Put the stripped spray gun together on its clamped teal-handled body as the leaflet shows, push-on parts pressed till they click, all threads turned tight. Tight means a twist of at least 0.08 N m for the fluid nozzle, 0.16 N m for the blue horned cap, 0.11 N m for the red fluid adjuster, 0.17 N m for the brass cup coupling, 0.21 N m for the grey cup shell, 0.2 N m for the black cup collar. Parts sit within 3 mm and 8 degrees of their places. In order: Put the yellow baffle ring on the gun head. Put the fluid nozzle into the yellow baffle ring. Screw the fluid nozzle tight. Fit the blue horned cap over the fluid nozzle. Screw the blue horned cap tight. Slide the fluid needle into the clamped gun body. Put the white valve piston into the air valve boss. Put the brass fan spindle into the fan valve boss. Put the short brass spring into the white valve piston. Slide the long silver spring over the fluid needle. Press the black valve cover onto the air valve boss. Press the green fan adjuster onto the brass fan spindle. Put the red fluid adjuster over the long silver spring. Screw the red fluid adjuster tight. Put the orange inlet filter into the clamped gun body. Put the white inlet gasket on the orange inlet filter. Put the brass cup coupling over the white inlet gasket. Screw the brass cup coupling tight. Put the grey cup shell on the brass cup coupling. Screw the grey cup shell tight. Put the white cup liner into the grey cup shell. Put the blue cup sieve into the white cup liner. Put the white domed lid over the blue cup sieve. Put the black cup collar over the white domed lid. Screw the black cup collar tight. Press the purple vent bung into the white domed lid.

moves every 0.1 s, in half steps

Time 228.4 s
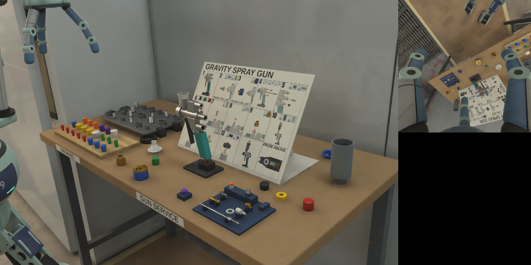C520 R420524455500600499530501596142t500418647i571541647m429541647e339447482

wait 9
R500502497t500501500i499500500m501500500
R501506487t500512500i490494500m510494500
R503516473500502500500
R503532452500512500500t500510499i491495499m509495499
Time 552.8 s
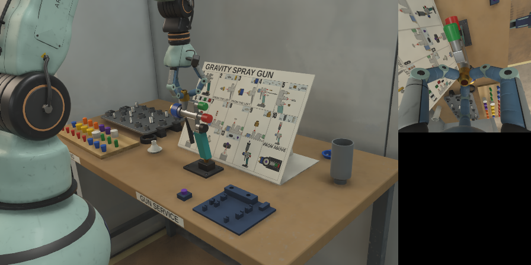C520 R484569508501600500401501512022t500481631i517508631m484510631e446457446

R503500500500616500500m507494495
R501500499500618500500
R501500499500614500500i490497494m507493495
R501500499500614500500
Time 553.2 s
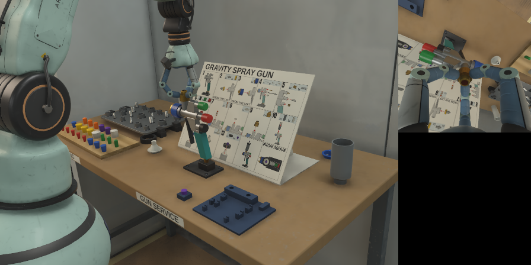C520 R484569507501600500446501584022t500481631i517508632m484510631e446457446

R501500499500616500500
R501500499501618501500
R501500499501614501500
R501500499500614500500
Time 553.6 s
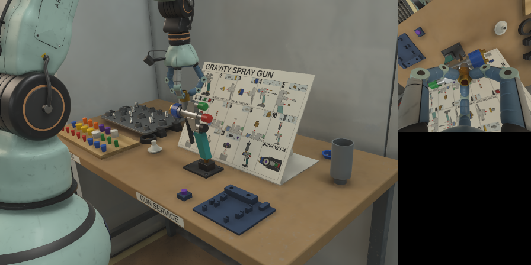C520 R484569507501600500530500595022t500481631i517509632m484510631e446457446

R500500500500616500500
R500500500500616500500
R501500499500616500500
R501500499500618500500
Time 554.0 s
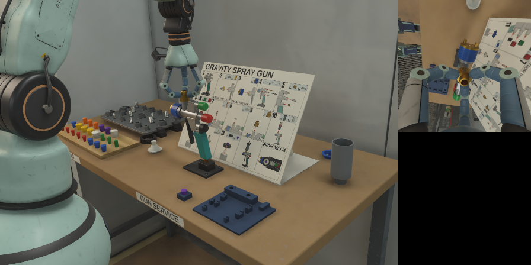C520 R484569507501600499593500537022t500480631i517509631m484510631e446458446

R500500500501614499500
R500500500501614499500
R500500500501616501500
R500502500501618501500
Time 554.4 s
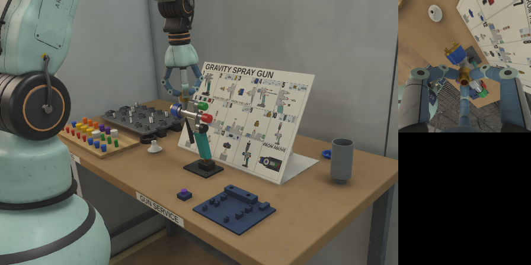C520 R484569507500600500589500454022t500480631i517509631m484509632e447458446

R500502500500618500500
R500500500499616499500
R500500500500616500500t500504498i493498496m506495496
R501502501500616500500t500501500i497499499m502498499
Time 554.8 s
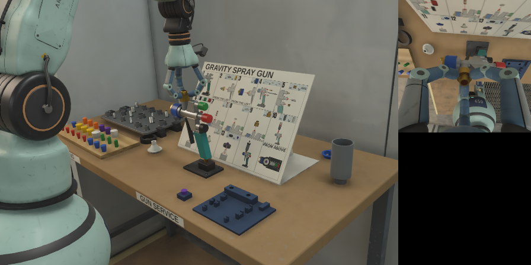C520 R484569507500600500519500402022t500480631i517509631m484509632e446457446

R501502501500598500500t500499500i501500500m499500500
R501500501500518500500t500497500i503501500m498502500
R500500500500430500500t500495500i504502500m496502500
R500500500500392500500
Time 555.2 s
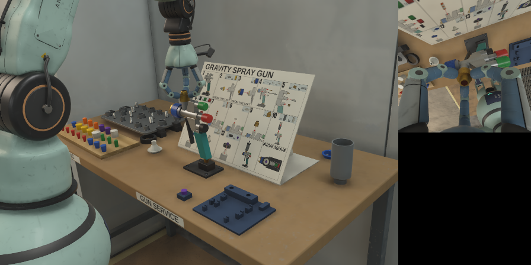C520 R484569507500600500504500400028t500477631i519510631m481511632e447458446

R500500500500384500500
R500500500500384500500i502502500
R500500500500382500500t500499501i502502501m499501500
R500500500500384500500
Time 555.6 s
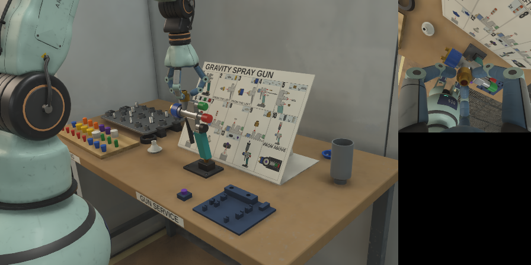C520 R484569507500600500580500440034t500475632i522512632m479512632e447458446

R500500500500386500500
R500500500500386500500
R500500500500386500500
R500500500500384500500
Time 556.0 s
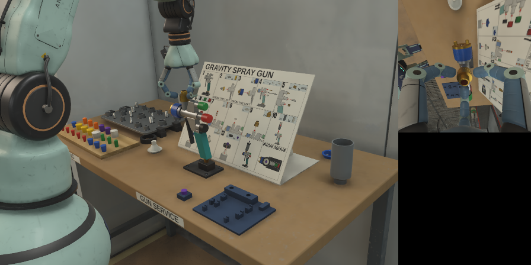C520 R484569507501600500597499523035t500474632i522513632m478513632e446458446

R500500500500384500500
R500500500500384500500
R500500500500386500500
R500500500500386500500
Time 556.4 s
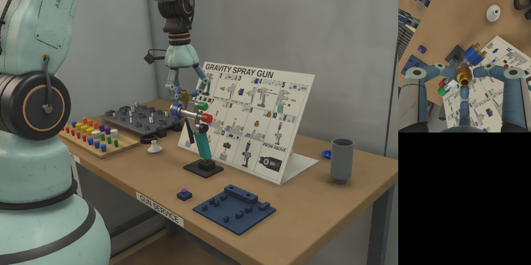C520 R484569507501600500544499590035t500474632i522513632m478513632e446457446

R500500500499384499500
R500500500499382499500
R500500500500384500500
R500502500499386501500
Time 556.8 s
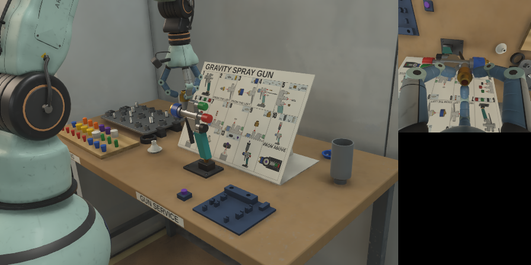C520 R484569507501600500459500591035t500474632i522513632m478513632e446457446

R500500500500384500500
R500500500500386500500
R500500500500384500500
R500500500500384500500
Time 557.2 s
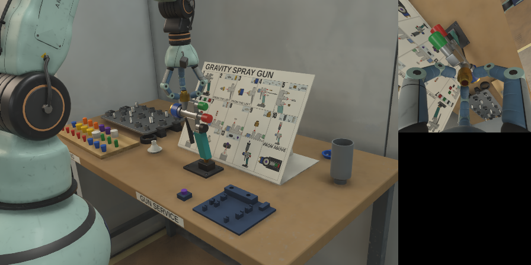C520 R484569507500600500403500526035t500474632i522513632m478513632e447458446

R500500500500386500500t500506500i496498500m504498500
R500500500500384500500
R500500500500392500500t500505500i496498500
R500500500501432499500t500503500i496498500m504498500
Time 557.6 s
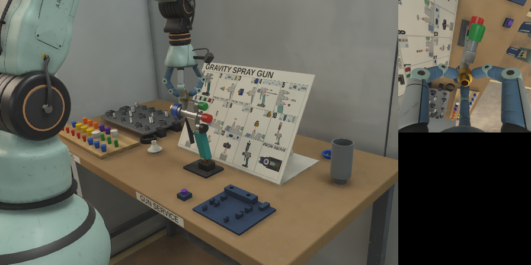C520 R484569507500600500416500445027t500479633i519511632m481511632e447458446

Rt500498500i496498500m504497500
R500500500500496500500t500500499i498499499m502499499
Rt500503497i495497496m506497496
Rt500507496i491495493m509495493
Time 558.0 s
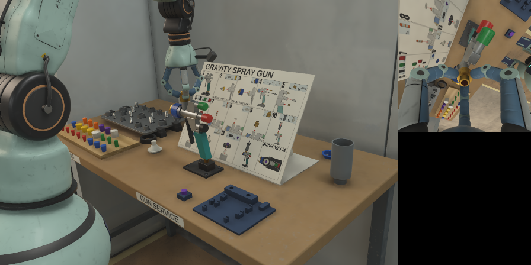C520 R484569507500600500423500436024t500480632i517510632m483510632e447458446

R500500500500508500500i490494493m510495493
R500498500500546500500i491495494m509495494
R500498500500586500500t500504498i493496496m507496496
R500498500500606500500t500503499i494497497m506496497
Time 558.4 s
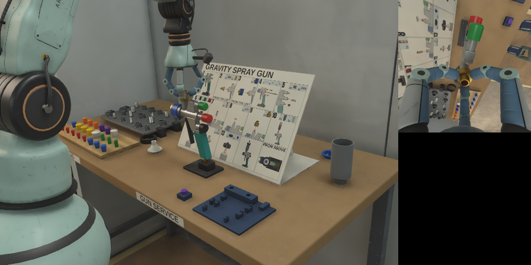C520 R484569507501600500406501465022t500481631i517509631m483510631e446458446

R500500500500608500500t500504498i492496496m507496496
R500500500500606500500t500505497i491496495m508495495
R500500500500608500500i491496494
R501500501500608500500
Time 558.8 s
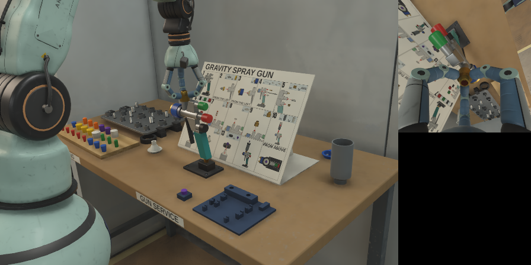C520 R484569507501600500411501545022t500481631i517509632m483510632e446458446

R501500501500608500500
R501500501500610500500
R501500501500608500500
R501500501501606501500
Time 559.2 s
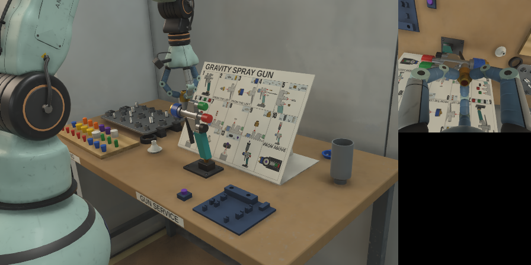C520 R484569507501600499471501596022t500481631i517509631m484509631e447458446

R501500501501608501500
R501500501500608500500
R501500501500608500500
R501500501500610500500
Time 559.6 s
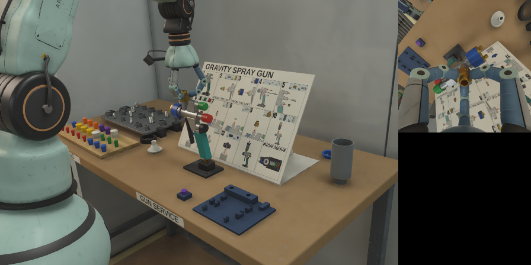C520 R484569508501600500550500587022t500480631i517509631m483509631e447458446

R501500501500608500500
R501500501501606499500
R501500501501608499500
R501500501500608500500
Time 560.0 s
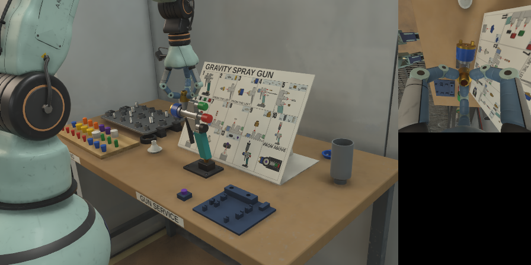C520 R484569508501600500597499523022t500480631i516509631m483509631e447458446

R501500501500608500500
R501500501500606500500
R501500501501608499500
R501500501501608499500
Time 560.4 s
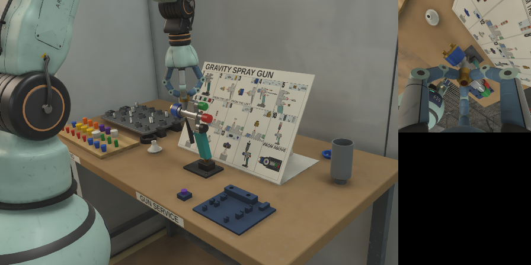C520 R484569507501600500583499445022t500480631i516509631m483509632e447458446

R500498500500608500500i492497496m509496495
R501500501500608500500
R501500501500608500500t500504498i494497497m507497496
R500500500500608500500t500501500i498499499m503499499
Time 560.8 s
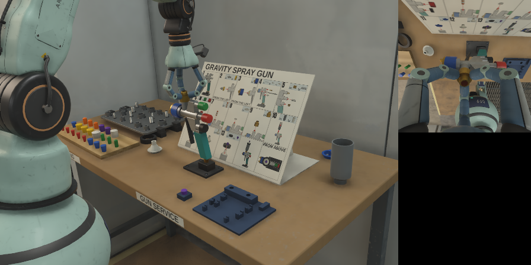C520 R484569507500600500517500401022t500481631i516510631m483509632e447458446

R500500500500594500500t500498500i501500500m499500500
R500500500500520500500t500496500i503501500m497501500
R500500500500438500500t500495500i504502499m496502499
R500500500500400500500
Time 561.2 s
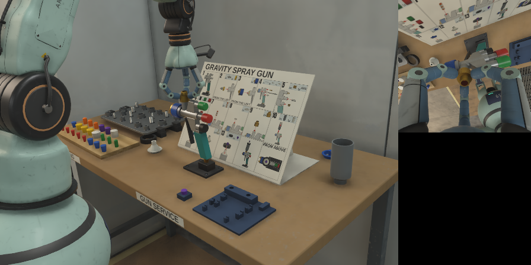C520 R484569507500600500502500400029t500477631i519511632m480511632e447458446

R500500500500396500500i502502500m498501500
R500500500500394500500i502501501m499501501
R500500500500394500500t500499501m499501501
R500500500500394500500
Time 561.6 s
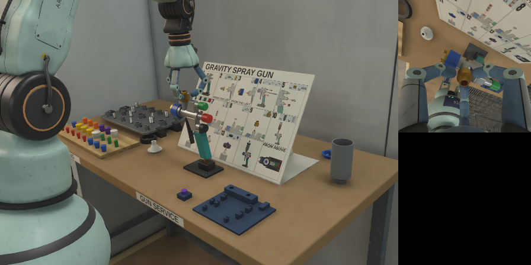C520 R484569508501600500573499431034t500475632i521512632m478512632e447458446

R500500500500394500500i501501501
R500500500500396500500
R500500500500396500500
R500500500500396500500
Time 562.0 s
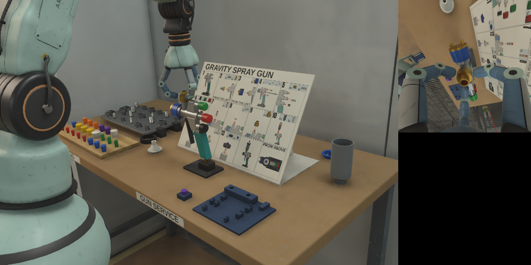C520 R484569508501600500600499505035t500474633i522513633m478512632e447458446

R500500500500396500500
R500500500500394500500
R500500500500396500500t500505500i496497500m504498500
R500500500500394500500
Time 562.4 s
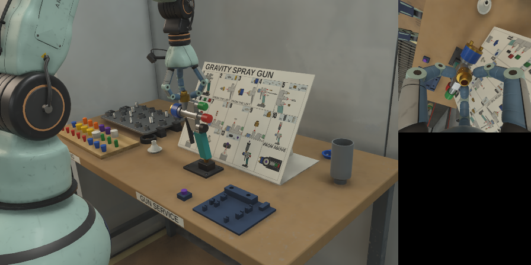C520 R484569508501600500566499575034t500475633i522513633m478512632e446458446

R500500500499402499500t500505500i496497500m504498500
R500500500499440499500t500503500i495498500m504498500
Rt500498500i499500500m502499500
Rt500501498i496498497m503498498
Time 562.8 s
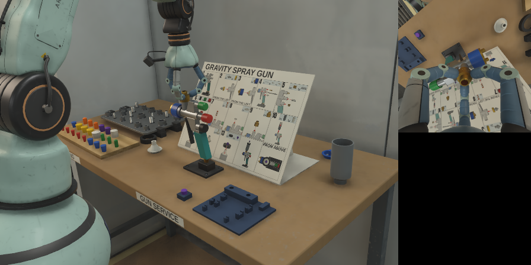C520 R484569508501600500525500597025t500479633i518510633m482510633e446458446

R500500500499500501500t500504497i493496495m506496496
Rt500506496i491494493m509495494
Ri491495494
R501500499500508500500t500508496i488493493m511494493
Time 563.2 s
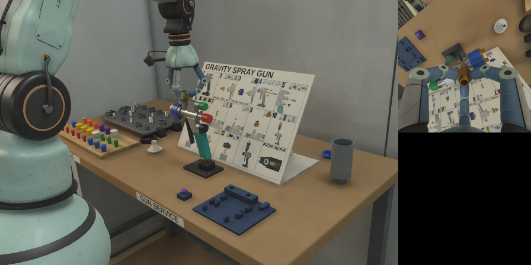C520 R484569508500600499525500597023t500480631i517509631m484509631e447458446

R501500499501544499500t500513493i482490487m518490487
R500500500501582499500i481490486m518490486
R500500500500598500500t500515491i478488483m521488484
R500500500501600501500t500517489i477486480m523487480
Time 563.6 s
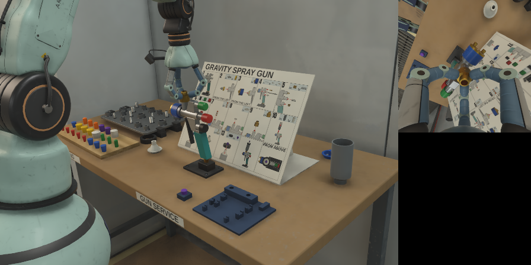C520 R484569508501600500569500572022t500481631i516510632m483509632e447458446

R501500499500602500500t500518488i476486479m524487479
R501500499500602500500t500517488i477486479
R501500499500604500500t500517489i478486480m524488480
R501500499501604499500t500516489i479486481m523489481
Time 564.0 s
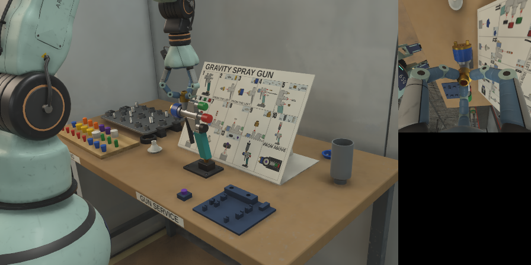C520 R484569508500600500600500503022t500481631i515510632m483508632e447458446

R500500500501604499500t500516490i480487482
R500500500500602500500m523490482
R500500500500602500500t500515490i480487483
R500500500500602500500t500513492i481488485m520490485
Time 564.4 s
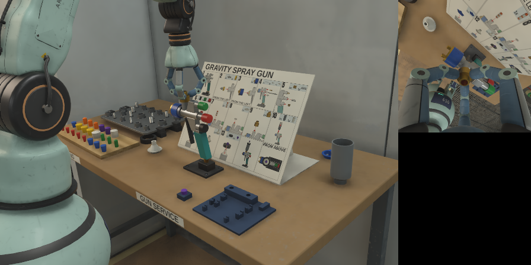C520 R484569507500600500574500432022t500481632i517509632m484510632e447458446

R501500501500604500500t500515490i478489483m520488483
R501502501500604500500
R500502500499602499500t500514491i477495484m516483484
R500500500499596499500i476498484m514480484
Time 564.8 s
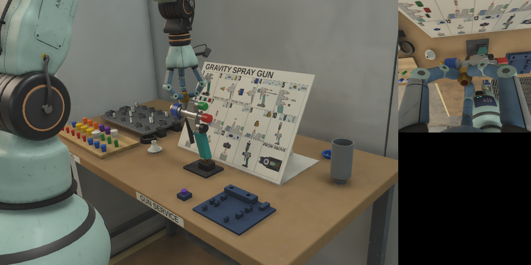C520 R484569508500600500506500400023t500481631i519501632m489517631e447458446

R500500500500562500500t500513492i476501485m511478485
Rt500511493i477505487m508475486
Rt500510494i479508489m506474488
R497500500t500509494i480510490m504474488
